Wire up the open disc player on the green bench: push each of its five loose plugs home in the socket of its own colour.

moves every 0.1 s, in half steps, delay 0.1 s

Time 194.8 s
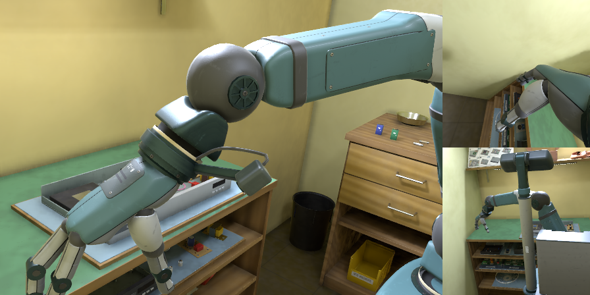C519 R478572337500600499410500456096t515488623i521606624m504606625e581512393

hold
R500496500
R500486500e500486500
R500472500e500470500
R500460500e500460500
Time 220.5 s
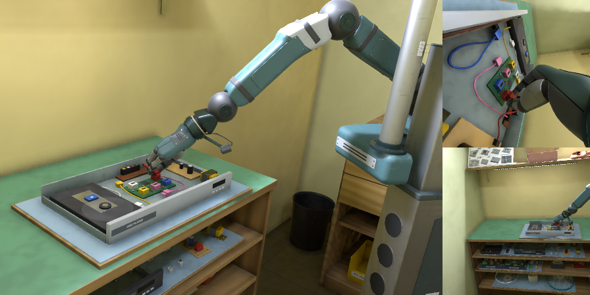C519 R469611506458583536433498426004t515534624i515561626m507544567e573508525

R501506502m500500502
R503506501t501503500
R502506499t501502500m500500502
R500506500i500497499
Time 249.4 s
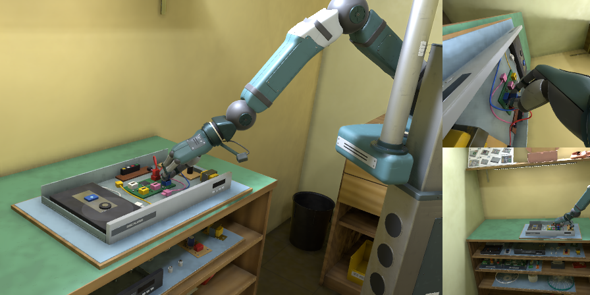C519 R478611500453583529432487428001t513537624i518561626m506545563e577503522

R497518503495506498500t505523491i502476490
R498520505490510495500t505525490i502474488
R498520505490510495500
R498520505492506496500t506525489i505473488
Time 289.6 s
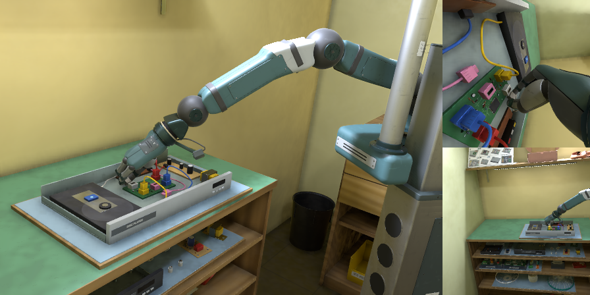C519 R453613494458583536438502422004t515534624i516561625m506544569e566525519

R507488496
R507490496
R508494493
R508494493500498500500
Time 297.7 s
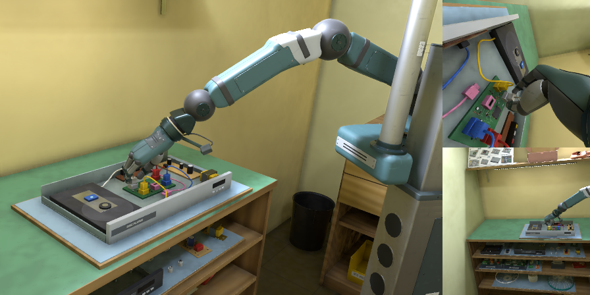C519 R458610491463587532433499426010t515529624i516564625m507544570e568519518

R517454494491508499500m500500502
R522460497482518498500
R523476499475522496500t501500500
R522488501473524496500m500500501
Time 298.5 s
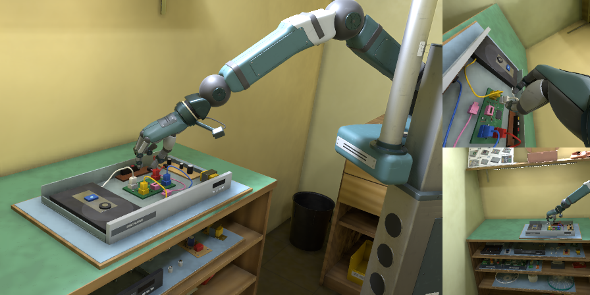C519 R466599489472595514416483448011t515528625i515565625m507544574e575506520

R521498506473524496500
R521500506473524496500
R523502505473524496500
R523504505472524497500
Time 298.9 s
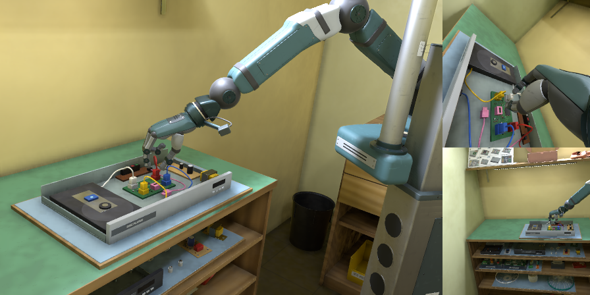C519 R471599490476597499408476468011t515528625i515565625m507544574e577502521

R520506504472522497500
R520510504472522497500
R520516504472522497500
R520520504472522497500
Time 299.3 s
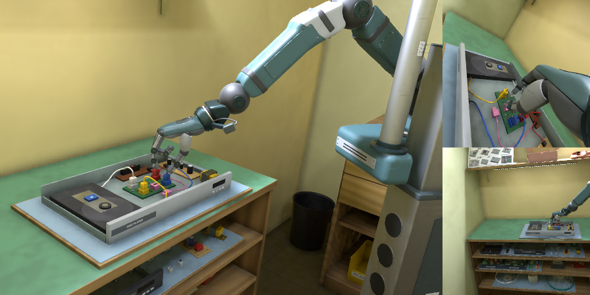C519 R476601490476595482404474491011t515528625i515565625m507544574e579500522

R520524504472522497500
R518528504472520497500
R513534502480514498500
R509536501489508499500
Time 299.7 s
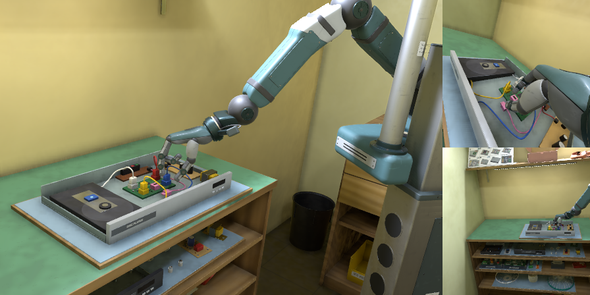C519 R480606490474590466403477512011t515528625i515565625m507544574e578501523

R504522501494504500500
hold
hold
hold
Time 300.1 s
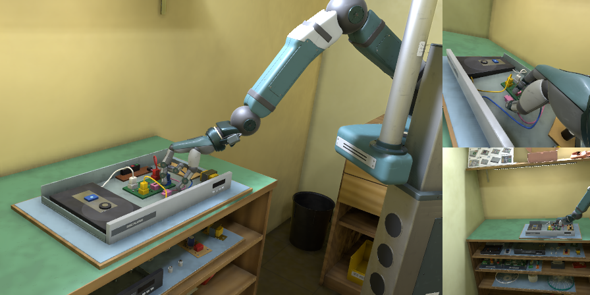C519 R481611490473588462404478517011t515528625i515565625m507544574e577503522

R500508500499500498500
R500516500501500496500
R500516500501500496500
R500510500501500496500
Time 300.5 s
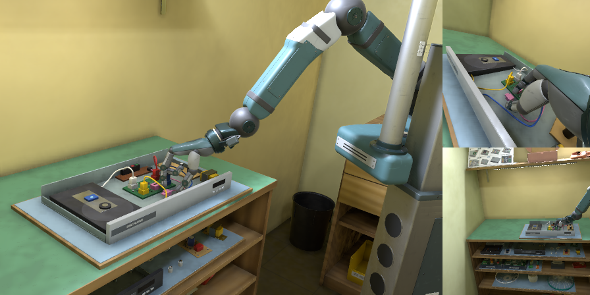C519 R481613490475589462404480517011t515528625i515565625m507544574e576504522

hold
R500502500
R502502499504498499500
R505500496506496498500
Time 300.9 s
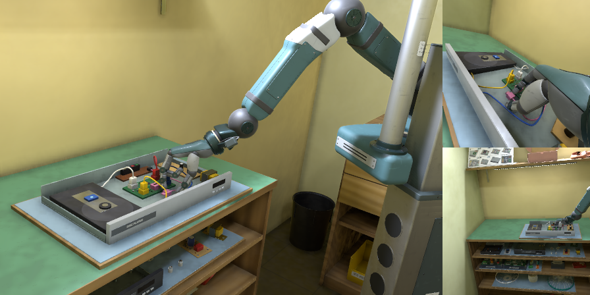C519 R481614490476590462403481517011t515528625i515565625m507544574e575505522

R508498491508492497500
R509498489512488498500
R508498487515486499500
R508498487513486500500
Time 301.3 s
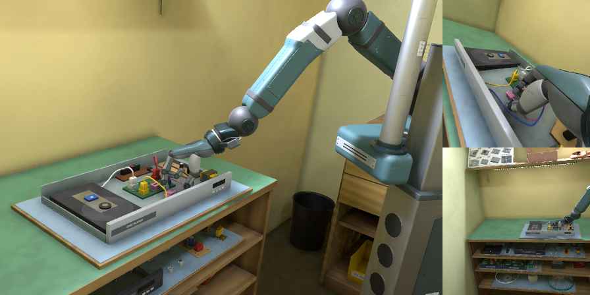C519 R483614488480593468402482509011t515528625i515566625m507544574e576504521

R508500487512488498500
R509500489510490499500
hold
hold
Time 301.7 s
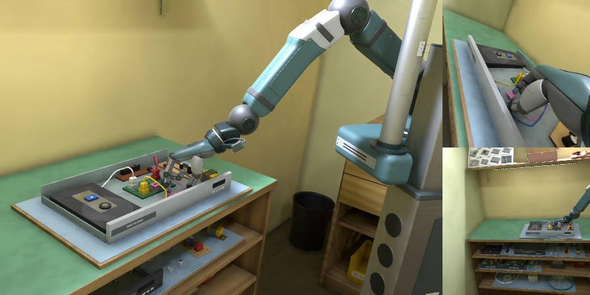C519 R484614486483595474402482499011t515528625i515566625m507544574e577503520

hold
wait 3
R502500499493506504500i500499500
R503500501484512508500
R499500503479516505500
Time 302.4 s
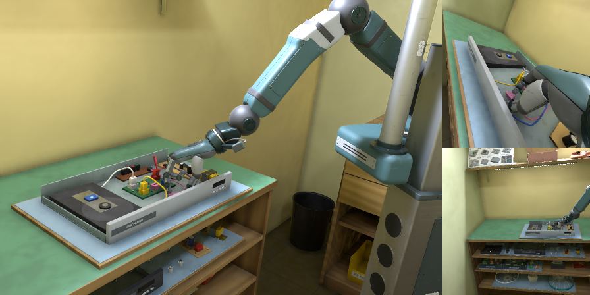C519 R485614486481594472402481501011t515528625i515566625m507544574e577503520

R496500506477518501500
R496504506475520496500
R496506506475522489500
R496506506476522485500
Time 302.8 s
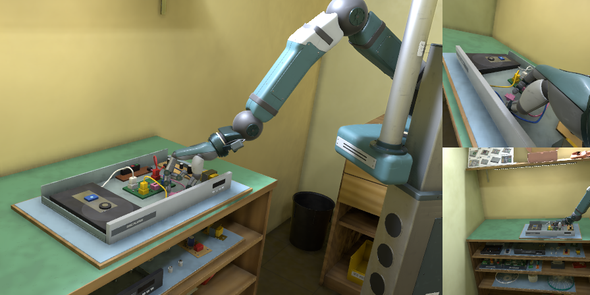C519 R484614486476588459403482518011t515528625i515565625m507544574e576504520

R498506505476522485500
R499506503474522492500
R501506502474520498500
R501504502485512499500
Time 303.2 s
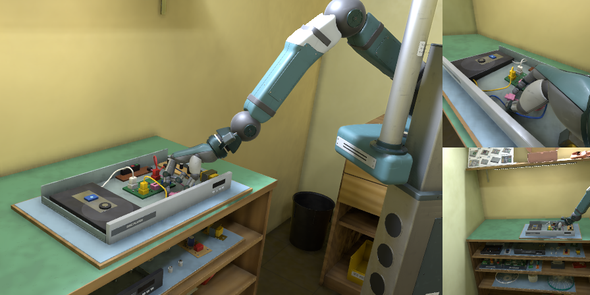C519 R483615486476581447407496536011t515529624i515565625m507544574e575506521

hold
Rt499499500
R500500500
hold
hold
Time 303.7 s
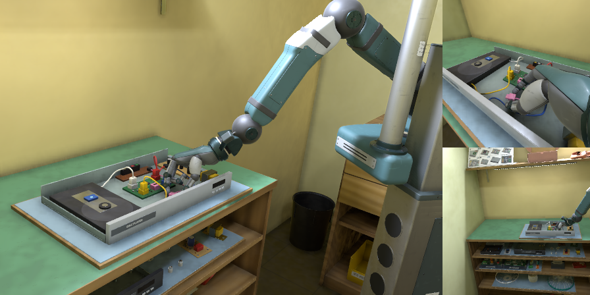C519 R483615486473578443409499541011t516529624i515565625m507544574e575506521

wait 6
Rt498499500
hold
hold
hold
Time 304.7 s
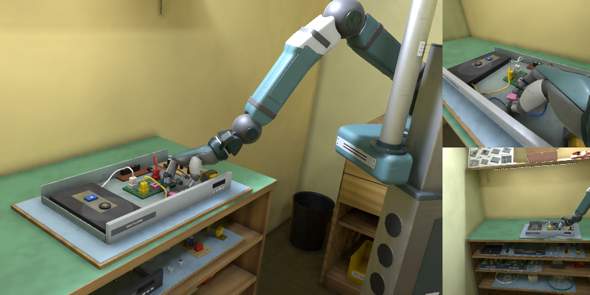C519 R483615486473578443409499541011t515528624i515565625m507544574e575506521

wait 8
R501500504
R502500506
hold
hold
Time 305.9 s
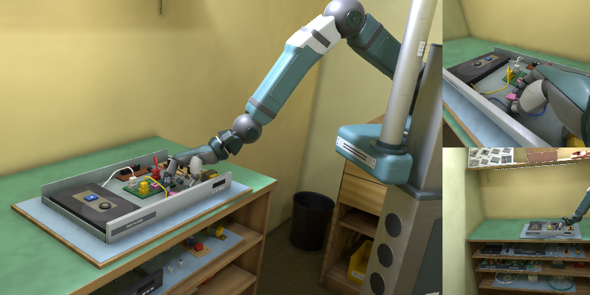C519 R483615487473578443409499541011t515528624i515565625m507544574e575506521

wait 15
Rt499500500
hold
hold
hold
hold
Rt500503500i500497500
Rt500505500i500495500
Ri500495500
R499500503500500500500t500505500i500495500
Rt499500500i500498500
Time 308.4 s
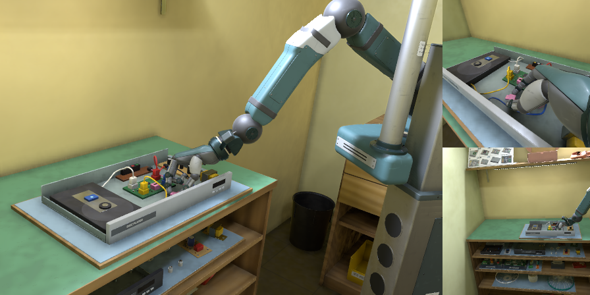C519 R483615487473578443409499541006t515532624i515561626m507544574e575506521

Rt500505499i501495499
Rt500508498i501492498m500500497
Rt500506499i501494499
Rm500500497
R500488500504496501500i501494498m500500497
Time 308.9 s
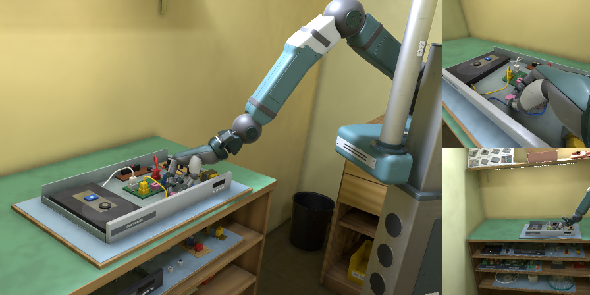C519 R483615487473578443409499542004t515533625i516560626m507544571e575506521

R498474501509492501500t500506498
R494466502516488503500
R492470503525482504500
R491476503528478503500
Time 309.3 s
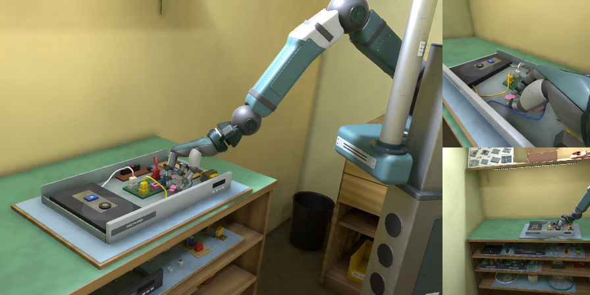C519 R482610488476583449406494534004t515533625i516559626m507544569e577503522

R492484501528476503500
R492488501527476505500
R492490501527476505500
R491492499527476505500
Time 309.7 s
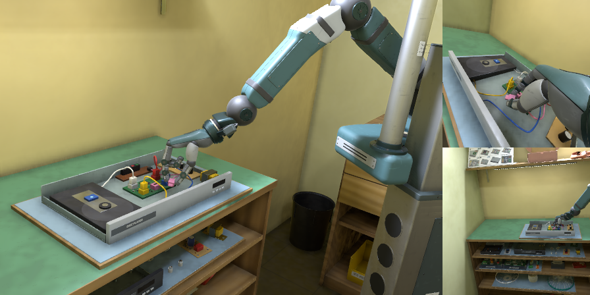C519 R481607489480591464402485515004t515533624i516559626m507544569e578501522

R491494499527476504500
R491496499527476504500
R492496501527476504500
R492496501527476505500
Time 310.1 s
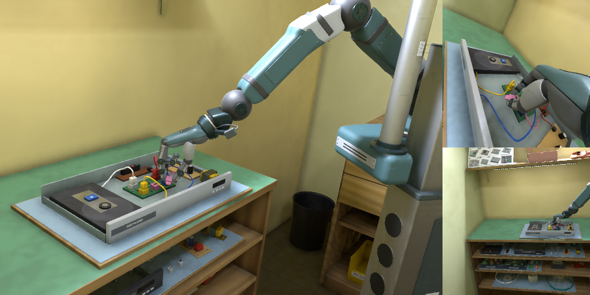C519 R479606489482597481402481493004t515533624i516559626m507544569e578501522

R494496500527476505500
R493496498525476504500
R493498498527476504500
R494498500527474504500
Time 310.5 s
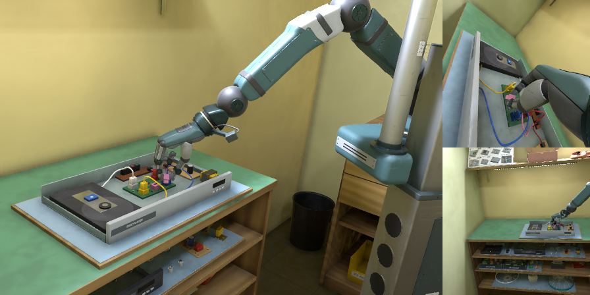C519 R477606490481598497406481471004t515533624i516559626m507544569e578502521

R494498500527474505500
R492500501525476506500
R492500501525476504500
R492502501525476504500
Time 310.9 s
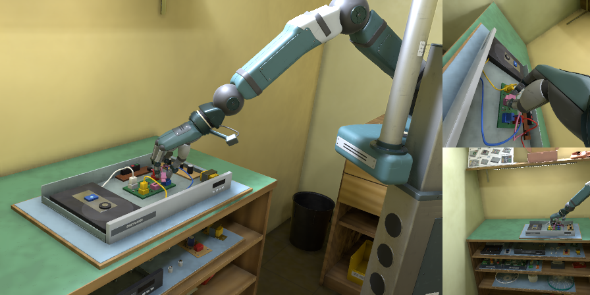C519 R475605491476596513415485450004t515533624i516559626m507544569e577503520

R490502501525474504500
R491506503527474504500
R491506503525474504500
R490508501525474506500
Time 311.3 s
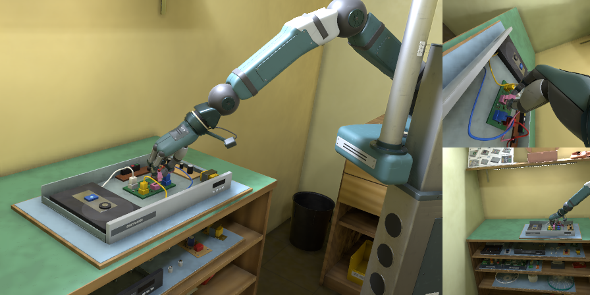C519 R472606492469592526426495432004t515533624i516559626m507544569e576505520

R488506502525474504500
R492504503516484503500
R498502501505494502500
hold
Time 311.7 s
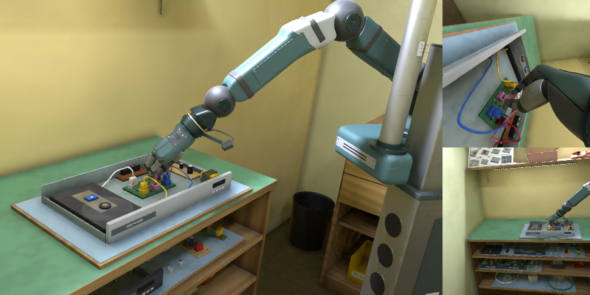C519 R470607492462586534437503422004t515533624i516559626m507544569e574508519

R500498500500500500500
hold
hold
R503502501499504496500t500507498i501493498m500500499
R503504501497506491500
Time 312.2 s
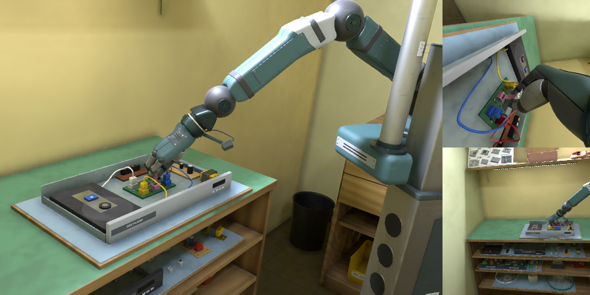C519 R470607492462586534437503422004t515533624i516559626m507544569e574508519

R501506502497506492500m500500498
R500506500
R498504501
R496504501
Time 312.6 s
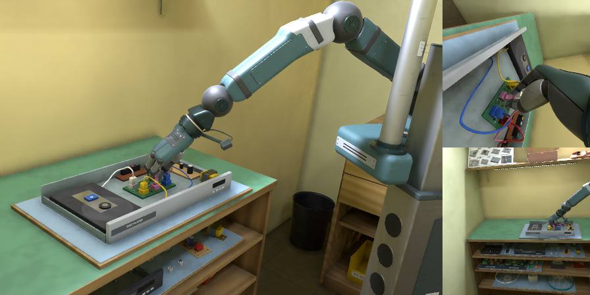C519 R471609492467588534435504424004t515533624i516559626m507544567e574509519

R496502501
R496502501
hold
R497500499
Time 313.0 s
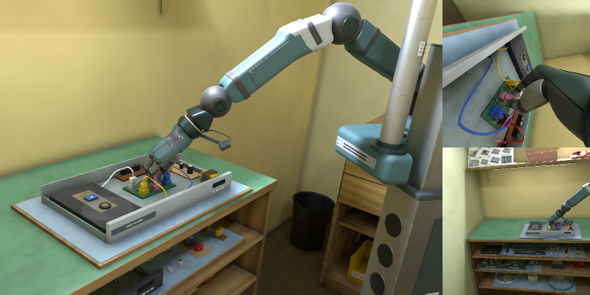C519 R470609493467588534435505424004t515533624i516559626m507544567e573510519

R499500498
R502502499
R504502499499500504500
R506502498498500507500
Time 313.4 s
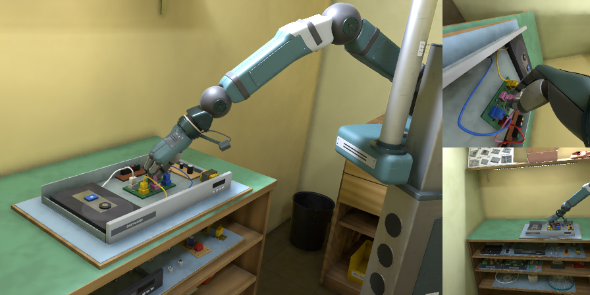C519 R470609492466588533435504424004t515533624i516559626m507544567e573510519

R508504497498500507500t501508498i501492498
R509504497497500510500t501509498i501491498m500500499
R509504497497500510500t502510498i502490497m500500498
R508504499499500509500t502511497i502489496m500500497
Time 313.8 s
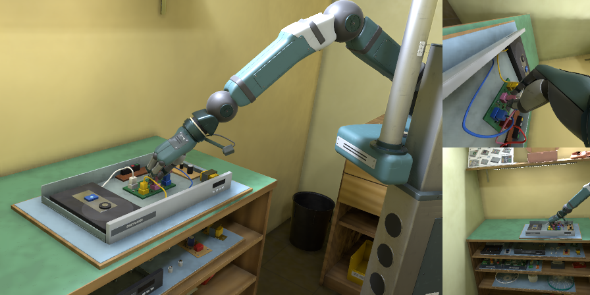C519 R471609492460586531435498424003t514533624i516559626m507544567e574508519

R506502500t502512497i502488496
R504502499501500502500i502487496m500501498
R502502499500500500500
hold
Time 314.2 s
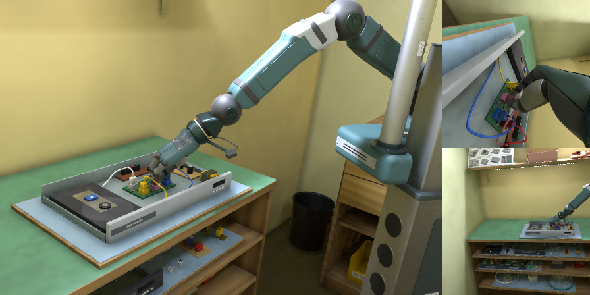C519 R472609492457585531436495424003t514534625i516559626m507545564e575507519

Rt502513496i502486495
R504506499501498504500t503515495i503484494
R505508496500498506500t503516495m500500499
R503508497497502503500
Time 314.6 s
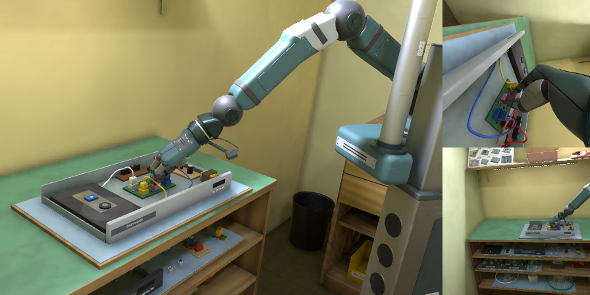C519 R472610491455584530436494423003t513534624i516559626m507545563e575507519

R500508500492506496500
R499508503491510492500
R495508504491510492500
R496510506495506498500
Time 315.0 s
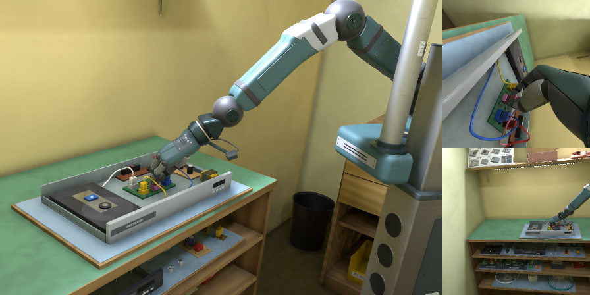C519 R472610491458586528432491427003t513534624i517559626m507545563e575507519

R498512505501498504500
R501512502505494509500
R500514500508492510500
R501514497502496506500
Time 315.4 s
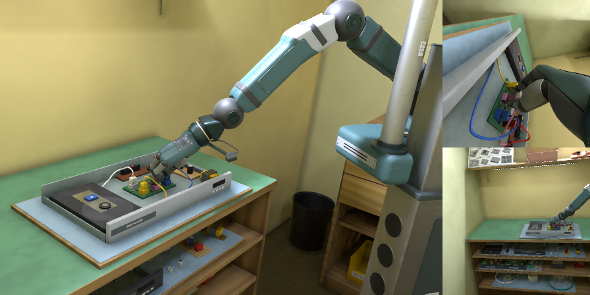C519 R471610492454584528434489426002t513535624i517559626m507545563e574508519

R505514496496502499500
R504514499494504496500
R498514501494504496500
R498514501497504497500
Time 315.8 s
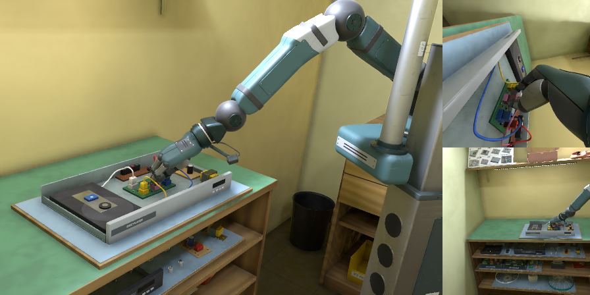C519 R472611492454585527433487427002t512535624i517560626m507545563e575507519

hold
hold
R499514503498502501500t505517495i502481493
R499516503t505520493i503477491
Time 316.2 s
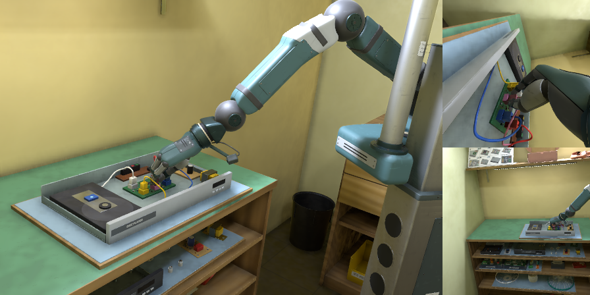C519 R472611492454585526432486428002t512535624i516560626m507545563e574508519

R499518503498502501500t505521492
R498516501497502503500
R498518501i503477490
R498518501498502501500
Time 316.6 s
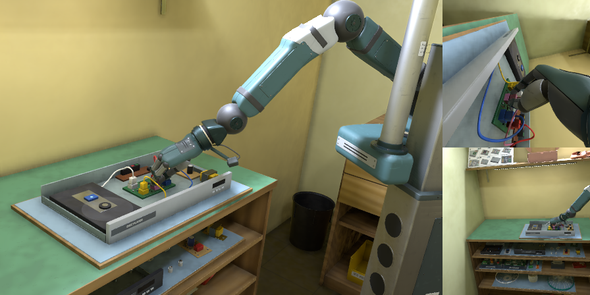C519 R472611492453584525432483429002t512535624i518559626m507545562e574508519

hold
hold
hold
hold
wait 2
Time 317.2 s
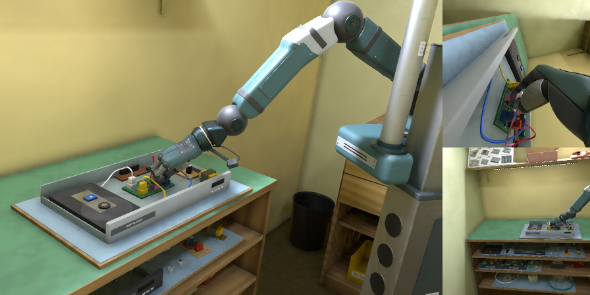C519 R472612492452584524432481429002t511535624i516559626m507545562e574508519

hold
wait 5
R498506501504498492500t506518494i504480492m500500501
R498498501506498487500t505507498i501491497m500498504
R498496501507498485500t504497500i499503499m499497507
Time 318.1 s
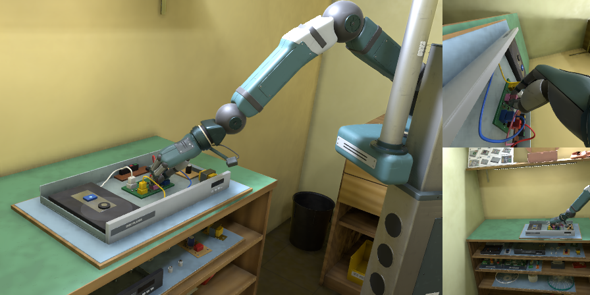C519 R471611492454585526432485429002t512535624i517559626m507545563e574508519

R500498500507496485500t502494500i498506499m499501508
R500494500508496487500t503493500i499506499m499500507
R498492501506496487500i499505500
R497494499t501498500i500502500m500499503
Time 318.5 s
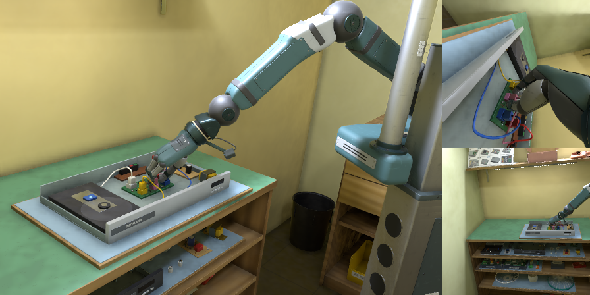C519 R471611492463588530432496427010t515529624i515565625m506544572e574508519

Rm500500502
R500498500500500500500i500499500
hold
hold
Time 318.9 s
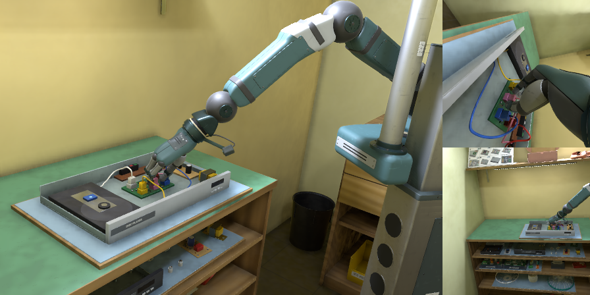C519 R471610492464588530432498426011t516528624i515566625m506543574e574508519

R505480496t500496500i500504500
R510458492499500498500t499496500
R511438494494506494500
R508426499487516487500
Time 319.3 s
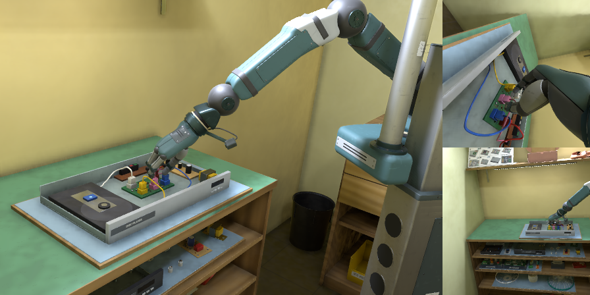C519 R473604491466589530432498427016t515525624i515568625m506543574e576505519

R504422505486522484500
R501426508485524482500
R501438508486522484500
R500452506490518489500
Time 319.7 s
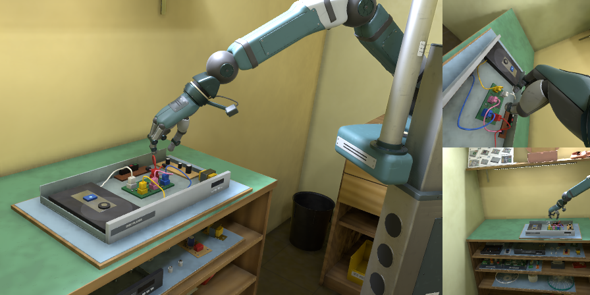C519 R474588492481595524421500439017t515524624i515569625m506543574e580499521

R501476504
R501492502499502498500
hold
hold
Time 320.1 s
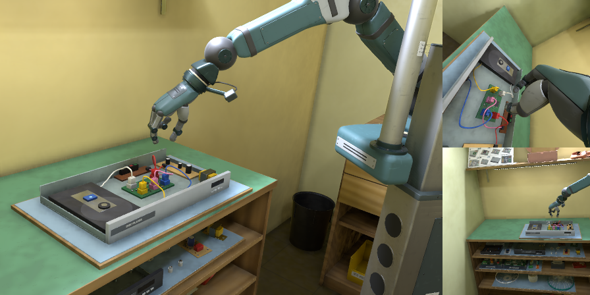C519 R474583492486597522418501443017t515524624i515569625m506543574e582497522

hold
hold
hold
hold
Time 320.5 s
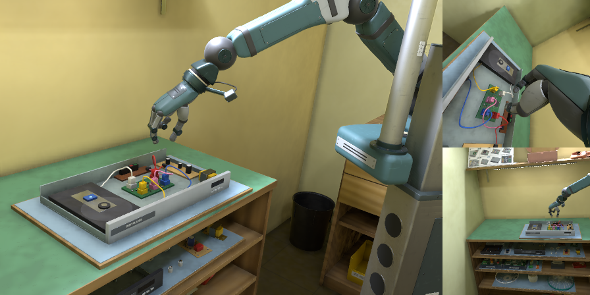C519 R474583492486597522418501443017t515524624i515569625m506543574e582497522

hold
hold
hold
hold
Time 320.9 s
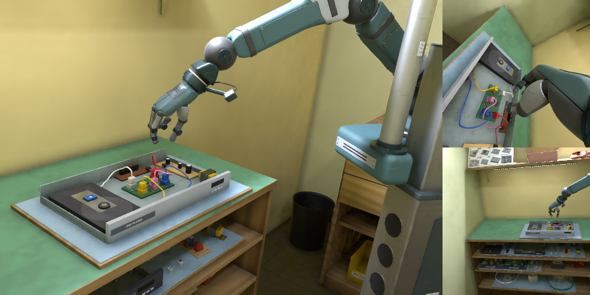C519 R474583492486597522418501443017t515524624i515569625m506543574e582497522

done
